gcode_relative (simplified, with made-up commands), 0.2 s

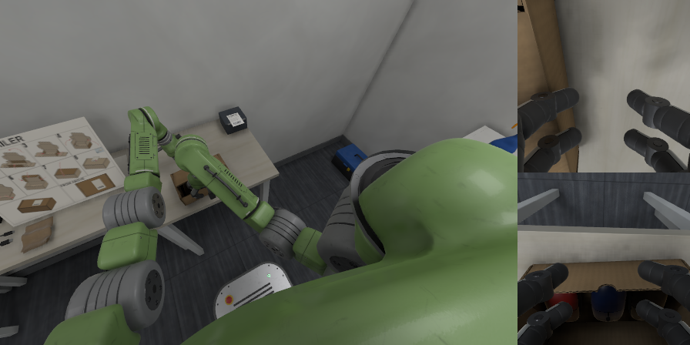R 478 -18 887, 20 1 -98, -5 100 0, 55, tips 18 -35 146, 18 35 146, -18 35 146, -18 -35 146. L 682 18 855, 7 -24 -97, 100 3 7, 37, tips 19 26 146, 18 -28 148, -18 -26 147, -18 26 146. Base. Camera 96 -33 1479, 49 -26 -83, -46 -89 0

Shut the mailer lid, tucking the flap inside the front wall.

T1 G91 G1 X-6.1 Y-0.2 Z-15.3 A0.0 B0.0 C0.0 S54.5
T2 G91 G1 X0.0 Y0.0 Z0.0 A0.0 B0.0 C0.0 S57.9
T2 M100 (index) 0.0 0.9 -0.9
